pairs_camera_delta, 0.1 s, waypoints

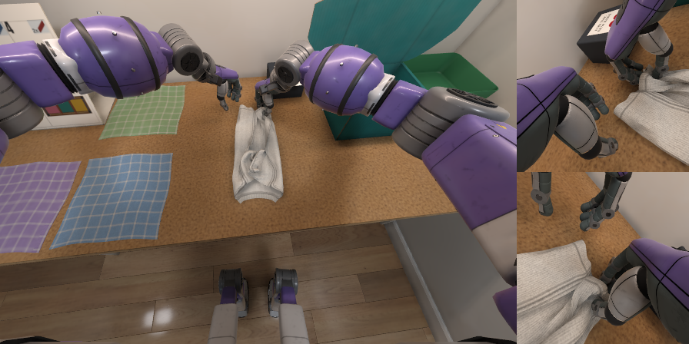R 23 -211 597, 3 52 85, -49 -74 46, 14, tips 16 36 122, 21 64 124, 4 67 124, -13 66 121. L -90 -229 564, 0 47 88, -53 75 -40, 36, tips 15 -22 124, 21 -72 125, 4 -73 125, -13 -73 121. Base. Head 0 62. Camera 444, 0 -47 -88

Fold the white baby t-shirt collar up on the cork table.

R: position x=+3 y=+3 z=-2 rotation rx=+0.8 ry=-0.4 rz=+0.3 grip=-11 thumb thumb_x=+0 thumb_y=+7 thumb_z=-1 index index_x=+0 index_y=-5 index_z=-1 middle middle_x=+0 middle_y=-6 middle_z=+0 ring ring_x=+0 ring_y=-5 ring_z=+0 | L: position x=+0 y=+0 z=+0 grip=-1 thumb thumb_x=+0 thumb_y=+0 thumb_z=+0 index index_x=+0 index_y=+1 index_z=+0 middle middle_x=+0 middle_y=+1 middle_z=+0 ring ring_x=+0 ring_y=+1 ring_z=+0 | base forward=+0 left=+1 turn_left=+0.0 | head pan=+0.7 tilt=-0.5
